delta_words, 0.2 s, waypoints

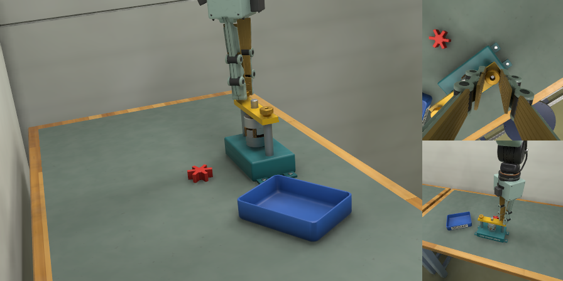R 37 347 1253, 0 100 0, 45 0 89, 27. Camera 510, -3 35 94, 100 10 0

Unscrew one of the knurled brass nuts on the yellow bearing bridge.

R right 1 up 1 ccw 19 open 10
